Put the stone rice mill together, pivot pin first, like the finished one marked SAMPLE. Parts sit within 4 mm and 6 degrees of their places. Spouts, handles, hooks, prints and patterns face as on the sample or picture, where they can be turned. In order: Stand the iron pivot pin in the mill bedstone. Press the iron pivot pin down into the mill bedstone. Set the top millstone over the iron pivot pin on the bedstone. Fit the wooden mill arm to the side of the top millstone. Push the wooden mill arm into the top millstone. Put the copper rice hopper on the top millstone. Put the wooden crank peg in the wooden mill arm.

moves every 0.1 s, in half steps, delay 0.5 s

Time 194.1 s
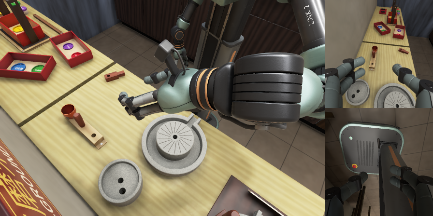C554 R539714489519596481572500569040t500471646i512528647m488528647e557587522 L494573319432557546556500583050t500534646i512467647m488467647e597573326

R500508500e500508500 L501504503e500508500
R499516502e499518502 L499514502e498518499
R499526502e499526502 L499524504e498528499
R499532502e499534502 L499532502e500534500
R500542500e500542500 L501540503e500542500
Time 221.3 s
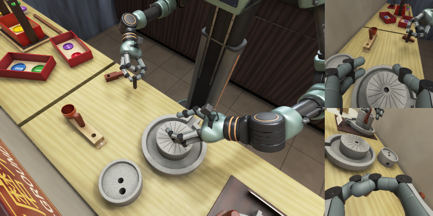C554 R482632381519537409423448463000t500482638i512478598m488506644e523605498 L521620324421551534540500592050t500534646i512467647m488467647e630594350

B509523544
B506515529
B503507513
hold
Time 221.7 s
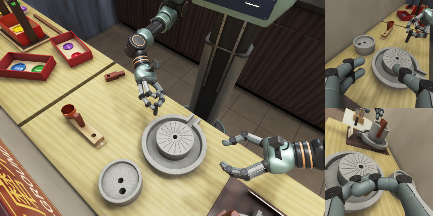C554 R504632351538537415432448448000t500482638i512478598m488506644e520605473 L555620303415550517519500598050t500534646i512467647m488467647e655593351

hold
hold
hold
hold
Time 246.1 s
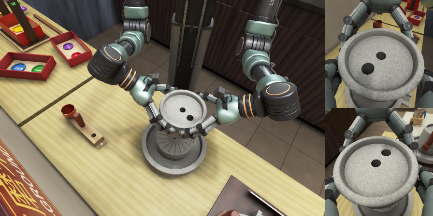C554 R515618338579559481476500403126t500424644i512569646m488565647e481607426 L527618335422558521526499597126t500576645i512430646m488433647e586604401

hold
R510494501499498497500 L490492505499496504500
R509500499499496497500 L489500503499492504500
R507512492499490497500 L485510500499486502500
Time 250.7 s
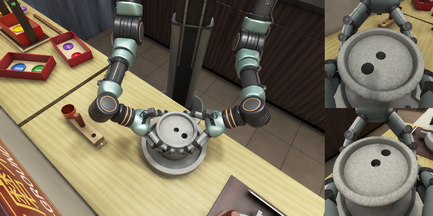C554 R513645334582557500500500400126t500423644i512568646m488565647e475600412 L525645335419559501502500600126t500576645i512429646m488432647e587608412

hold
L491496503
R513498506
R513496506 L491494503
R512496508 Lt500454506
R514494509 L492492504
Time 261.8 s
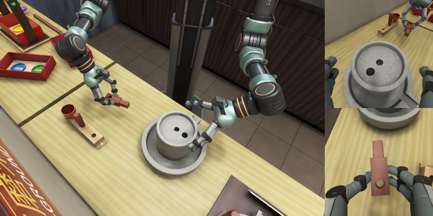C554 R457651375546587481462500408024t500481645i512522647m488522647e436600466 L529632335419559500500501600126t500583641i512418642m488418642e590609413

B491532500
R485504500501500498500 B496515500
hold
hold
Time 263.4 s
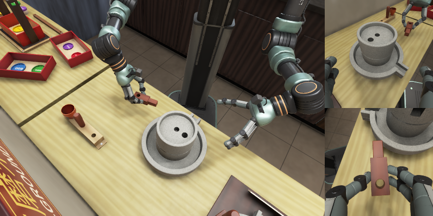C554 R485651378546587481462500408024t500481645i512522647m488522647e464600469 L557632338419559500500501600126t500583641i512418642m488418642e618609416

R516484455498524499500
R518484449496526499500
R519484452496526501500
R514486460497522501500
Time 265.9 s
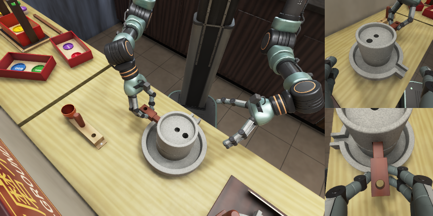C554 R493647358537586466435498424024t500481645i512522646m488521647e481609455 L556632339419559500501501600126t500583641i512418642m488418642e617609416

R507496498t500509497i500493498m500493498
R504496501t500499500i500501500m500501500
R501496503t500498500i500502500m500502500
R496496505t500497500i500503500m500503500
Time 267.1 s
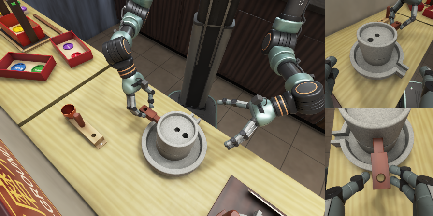C554 R491646360538586465435498424038t500473645i512528646m488528647e477608458 L557632338419559500500501600126t500583641i512418642m488418642e618609416

R518510531
R519508525
R516506517
hold
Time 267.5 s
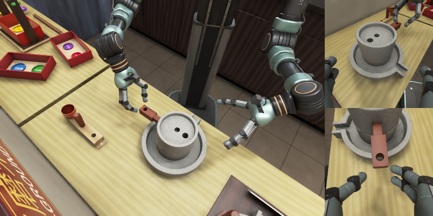C554 R484647366538586465435498424044t500469645i512530646m488530647e467603465 L557632338419559500501500600126t500583641i512418642m488418642e618609416

R503500505
hold
hold
R502498501
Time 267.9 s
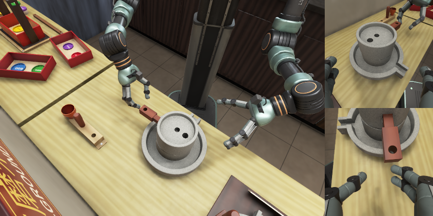C554 R487649372538586465435497424044t500469645i512530646m488530647e467602471 L557632338419559500501501600126t500583641i512418642m488418642e618609416

hold
R503500499
R505500497500498500500
R506500494
R508498494
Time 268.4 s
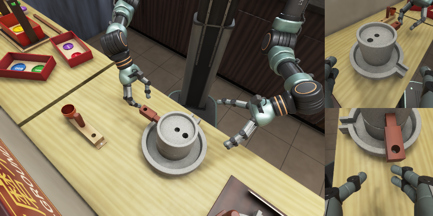C554 R487649372538586465435498424044t500469645i512530646m488530647e467602472 L557632338419559500501501600126t500583641i512418642m488418642e618609416

R508498496
R509496497
R510496495
R513496493
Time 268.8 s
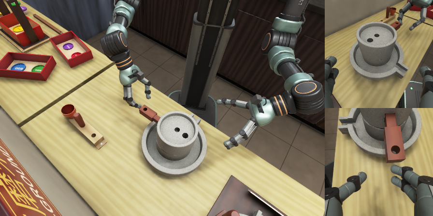C554 R487649372538586465436498423044t500469645i512530646m488530647e468602472 L557632338419559500501501600126t500583641i512418642m488418642e618609416

R516496490
R520494489
R523494486i500501501
R524492482
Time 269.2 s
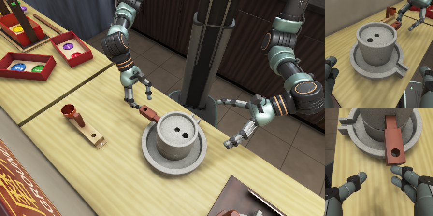C554 R488650371538586466436498423044t500469645i512530646m488530647e469603470 L557632338419559500501501600126t500583641i512418642m488418642e618609416

R527492481i500502502
R530490478i500503502
R530490478i500504503
R531488476i500505503
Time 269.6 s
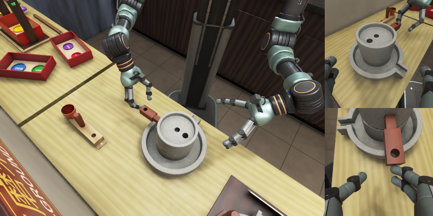C554 R488650371537586466435498424043t500469645i512529646m488530647e471604469 L557632338419559500501501600126t500583641i512418642m488418642e618609416

R530490478i500505502
R532488477i500506503
R536488473i500507503
R539488470
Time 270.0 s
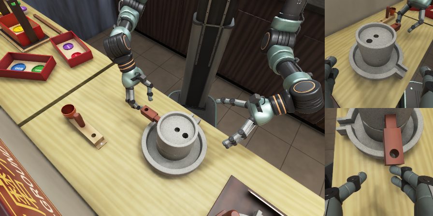C554 R490650370537587467434499425043t500469645i512527645m488530647e474606468 L556632339419559500501501600126t500583641i512418642m488418642e618609415

R508498496500500500500i500507503
Ri500507503
hold
hold
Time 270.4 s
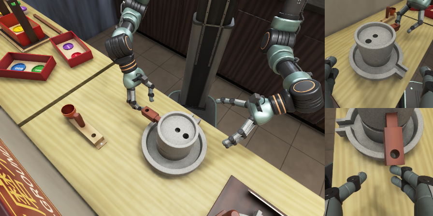C554 R490651369536587467434499425043t500469645i512527646m488530647e476607467 L556631339419559500501501600126t500583641i512418642m488418642e618609415

Ri500499501
Ri500496500
Ri500495500
R515492492i500494499
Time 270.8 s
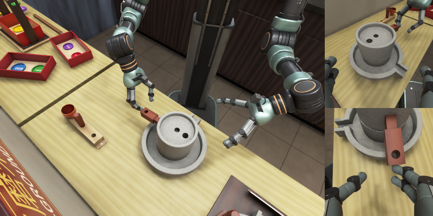C554 R490651370534588467432499427046t500469645i512533648m488530647e476607467 L557632338419559500500501600126t500583641i512418642m488418642e618609415

R515490492496494499500i500493499
R518488489i500492499
R521486488494492498500i500492499
R524484484i500491499
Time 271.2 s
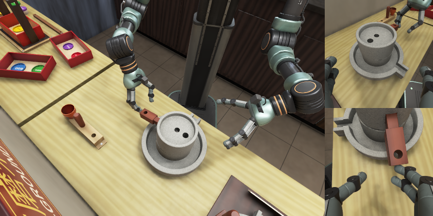C554 R490651369535588467432499426047t500469645i512536648m488530647e476607467 L557632338419559500500501600126t500583641i512418642m488418642e618609416

R526484483493492496500
R529482480i500493499
R532482479493492496500i500495500
R535482475493490496500
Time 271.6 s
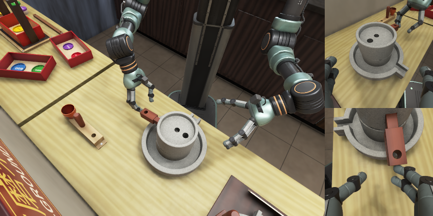C554 R490651369534588468433499426046t500469645i512534647m488530647e476607467 L557632338419559500501501600126t500583641i512418642m488418642e618609416

R536482473491490495500
R536482471492490493500i500503503
R507500498501502503500i500509505 B500500500
R503504499503502503500i500515507
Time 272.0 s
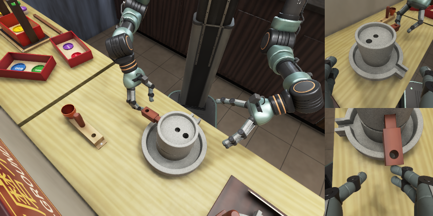C554 R490650369535588467433499425043t500469645i512528646m488530647e476607467 L556632339419559500501501600126t500583641i512418642m488418642e618609416

Ri500518506
Ri500514504
Ri500514503
hold
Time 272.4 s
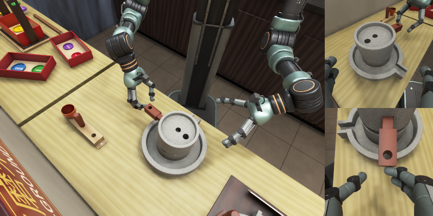C554 R492649369537587467435498424037t500469645i512515641m488530647e477607466 L556631339419559500501501600126t500583641i512418642m488418642e618609415

hold
Ri500503500
Ri500501500
Ri500499500
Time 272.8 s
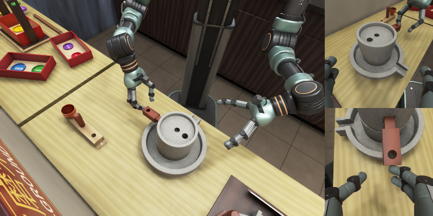C554 R491650369534588468434499425043t500469645i512528647m488530647e476607467 L557632338419559500501501600126t500583641i512418642m488418642e618609415

Ri500497499
R512494495i500495499
R513492493i500494499
R516490490497496497500i500493499
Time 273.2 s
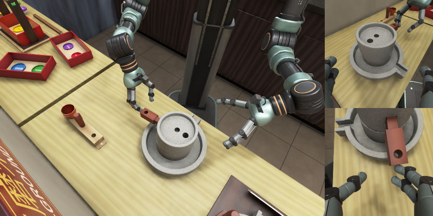C554 R491650369534588468433499425048t500469645i512537648m488530647e476607467 L557632338419559500501501600126t500583641i512418642m488418642e618609416

R518490489495496496500i500492499
R521488486i500492499
R526486485492494498500i500492500
R527486481i500492500
R529486480493492496500
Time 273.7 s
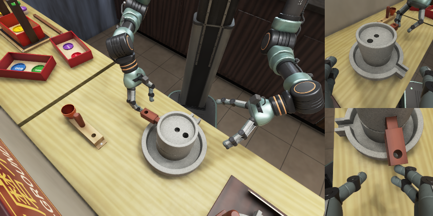C554 R491650369534588468433499425047t500469645i512536647m488530647e476607466 L557632338419559500501501600126t500583641i512418642m488418642e617609416

R530486478
R530486478494494494500
R531486476491494495500i500502502
R528488477i500504503
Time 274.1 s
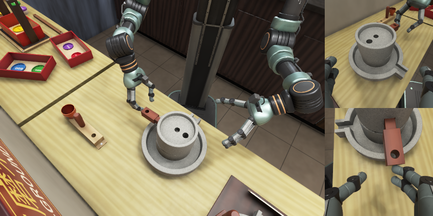C554 R491649369535588467433498426044t500469645i512530646m488530647e477607466 L556632339419559500501501600126t500583641i512418642m488418642e617609416

R527488479495494496500i500507504
R524490482495494496500i500509504
R522490484i500510504
Ri500511504
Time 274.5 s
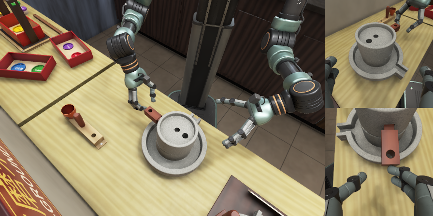C554 R492648367536587466434498425040t500469645i512523644m488530647e478608465 L556632339419559500501501600126t500583641i512418642m488418642e618609415

Ri500512503
Ri500513503
Ri500513503
Ri500512503
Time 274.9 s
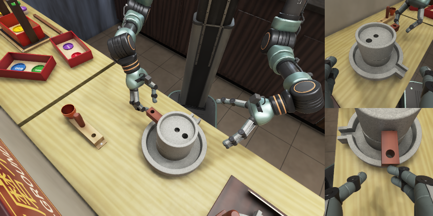C554 R494648366537586465435497424041t500469645i512523645m488530647e479608464 L557632339419559500501501600126t500583641i512418642m488418642e618609415

Ri500510502
Ri500507502
Ri500503501
Ri500498501
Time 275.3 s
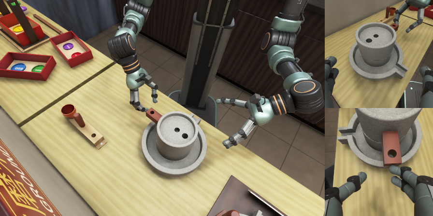C554 R494648366537586465435497424042t500469645i512527646m488530647e479608464 L557632339419559500501501600126t500583641i512418642m488418642e618609415

R512494495t500489500i500506499m500511500
R506492502t500483501i500512499m500517500
R497490510t500485500i500512498
R486488517
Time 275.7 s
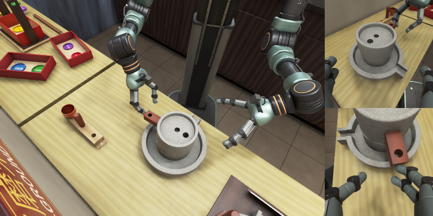C554 R494647365537586465434497425049t500469645i512540648m488530647e479608464 L557632338419559500501501600126t500583641i512418642m488418642e618609415

R473488521498498499500i500500499
R461488519499502497500i500495500
R445490516495508496500i500494500
R427494513492516493500
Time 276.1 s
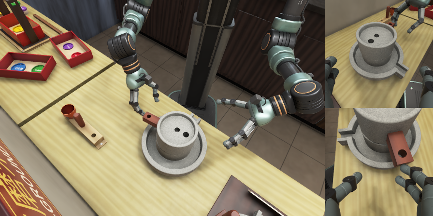C554 R494647365538585464435497424065t500460646i512547648m488538647e478608464 L557632338419559500501501600126t500583641i512418642m488418642e618609416

R411496510490522493500i500497500
R401498507488524492500
R398500506488526492500
R396502505487526490500
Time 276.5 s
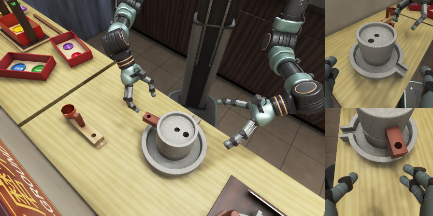C554 R488645368539584463435497424080t500452645i512551646m488547647e469603469 L557632338419559500501501600126t500583641i512418642m488418642e618609416

R396500505486526491500
R396502503486528491500
R396504503488528492500
R394510505486528491500
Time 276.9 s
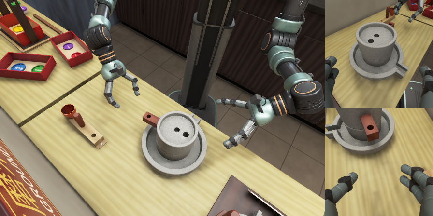C554 R470644370537579452424496435078t500452645i512548646m488547647e451588476 L557632338419559500501501600126t500583641i512418642m488418642e617609416

R396512505486528491500
R400516504486528491500
R409518503488526492500
R419518504490522493500
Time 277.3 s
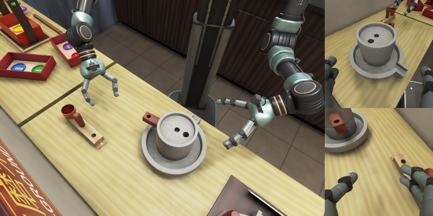C554 R448645370531572438413496451078t500452645i512547646m488547647e440574480 L557632338419559500501501600126t500583641i512418642m488418642e617609416

R436514503492518493500
R460508502495512496500
R479506502496508499500
R493500502
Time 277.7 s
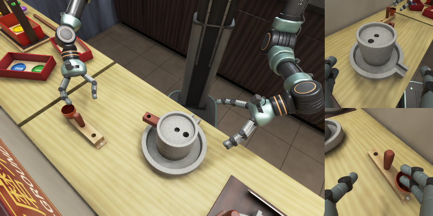C554 R428648371524565428406497467078t500452645i512547646m488547647e439572479 L557632338419559500501501600126t500583641i512418642m488418642e617609416

hold
hold
hold
R501502498t500503500i500495500m500496500
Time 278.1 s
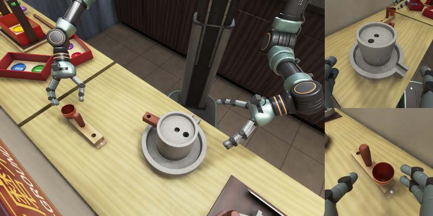C554 R414651371517559421402501480078t500452645i512547646m488547647e442578476 L557632338419559500501501600126t500583641i512418642m488418642e617609416

R502508494502500501500t500504500m500495500
R501518490i500495500m500495500
R502522486502500501500t500503500i500495500m500495500
R503524482t500505500i500495500m500495500
R505522483i500495500m500495500
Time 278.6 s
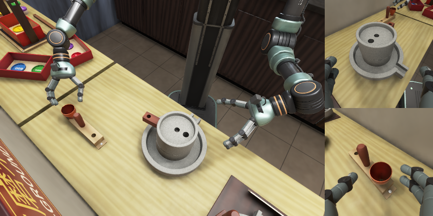C554 R413651371516559421402500481078t500452645i512547646m488547647e442578476 L557632338419559500501501600126t500583641i512418642m488418642e617609416

R504516487t500505500i500495500m500495500
R504508493t500505500i500495500m500495500
R503502497t500505500i500495500m500495500
Rt500505500i500495500m500495500
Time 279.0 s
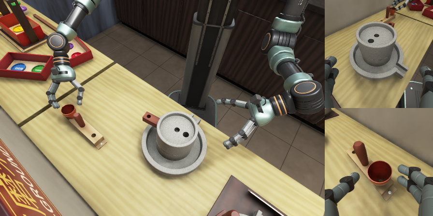C554 R413655369516560421402500481069t500456645i512542646m488542647e445583472 L557632338419559500501501600126t500583641i512418642m488418642e617609416

Rt500505500i500495500m500495500
Rt500505500i500495500m500495500
Rt500505500i500495500m500495500
R501496503t500502500i500499500m500498500
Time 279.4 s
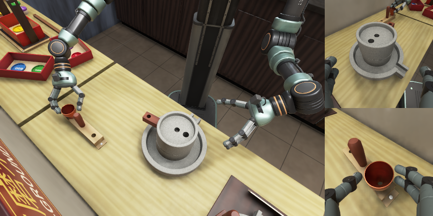C554 R413659366516560422402501481059t500461645i512537646m488537647e448587467 L557632338419559500501501600126t500583641i512418642m488418642e617609416

R501492503t500506499i500496499m500496499 L504498501
R501486503t500510497i500493498m500493498 L506498502
R502476501t500512497i500492498m500492498 L508498500
R504466501i500491498m500491498 L510498501
R508454500t500511498 L513498500
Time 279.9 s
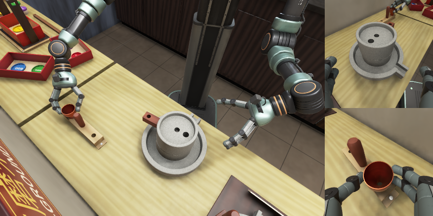C554 R413659365516560422402500481047t500467646i512531647m488530647e448587467 L557632338419559500501501600126t500583641i512418642m488418642e617609416

R513444498501498503500 L515498500
R525432495501494503500 L517498499
R538426491502490501500 L517498499
R555420486502486501500 L517498499
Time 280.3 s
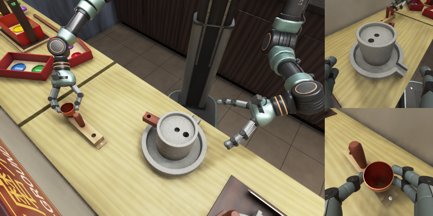C554 R413656365516560422402500481045t500468645i512530646m488530647e447586468 L558632338419559500501500600126t500583641i512418642m488418642e618609416

R569416482503484503500 L515498500
R576418478503484503500 L515498500
R582422478504484501500 L515500500
R585428476504482501500 L517500499
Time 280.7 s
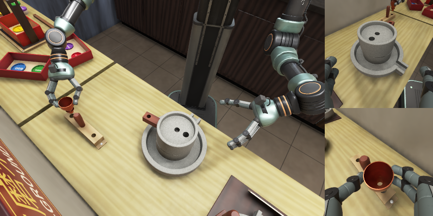C554 R416645365517561423402499478045t500468645i512530646m488530647e442578474 L560632338419559500501501600126t500583641i512418642m488418642e620609415

R589430475504482501500 L517498499
R592438474503482503500 L517498499
R596448473503484503500 L515498500
R601460473504484501500 L515498500
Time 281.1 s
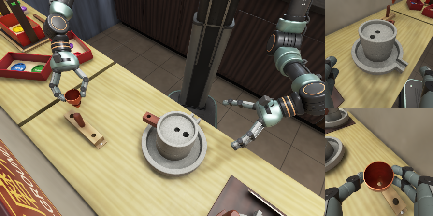C554 R430629360524563426405499468045t500468645i512530646m488530647e434563475 L563632337419559500501501600126t500583641i512418642m488418642e623609415

R604468470504484501500 L515498500
R606478468504482501500 L515498498
R608486469503482503500 L515498498
R610498469503484503500 L517498499
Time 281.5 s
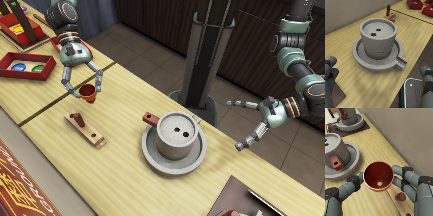C554 R446618355531566431409498458045t500468645i512530646m488530647e431557472 L565632337419559500501501600126t500583641i512418642m488418642e625609414

R608506471503484503500 L516498501
R608512471504484501500 L515498500
R608516471504482501500 L510498501
R608520469505482504500 L508498500
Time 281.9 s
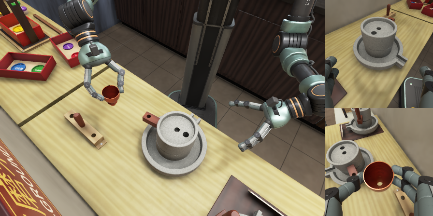C554 R466612349537568437415499448045t500468645i512530646m488530647e441579465 L568632336419559500501501600126t500583641i512418642m488418642e628609414

R608522471505484504500
R606522470503484503500
R603524471504484501500 L501498503
R594522475504484501500
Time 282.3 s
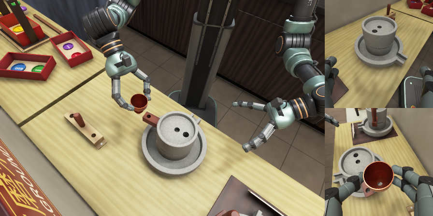C554 R491613342544570444422499437045t500468645i512530646m488530647e464600450 L571632336419559500501501600126t500583641i512418642m488418642e630609414

R580518479504488501500
R555512486501492503500
R536506492
R515502498500498500500
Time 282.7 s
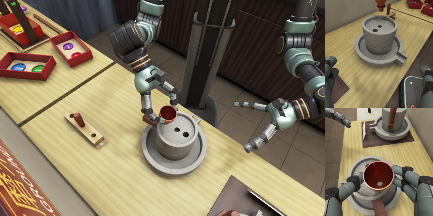C554 R510618336548573451429499430045t500468645i512530646m488530647e491608437 L572632336419559500501500600126t500583641i512418642m488418642e631608414

hold
hold
hold
R499498502
